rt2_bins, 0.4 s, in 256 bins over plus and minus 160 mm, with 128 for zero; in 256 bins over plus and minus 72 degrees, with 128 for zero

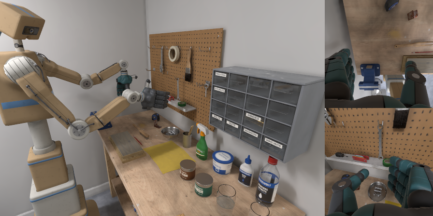R 762 -201 340, 93 25 -27, 26 -97 -2, 59, tips 0 -44 181, 43 41 183, 14 41 183, -14 41 183, -43 41 183. L 654 242 272, 0 0 -100, 0 -100 0, 156, tips 0 97 180, 43 -93 183, 14 -93 183, -14 -93 183, -43 -93 183. Camera 183 -1260 715, 45 82 -35, 87 -49 -2

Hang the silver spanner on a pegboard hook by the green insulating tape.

1 128 128 128 128 128 128 156 128 128 128 128 128 128 128 128 128 128 128 128 128 128 128 128 128 128 128 128 128 0 128 128 128 128 128 128 128 128 128 128 128 128 128 128 128
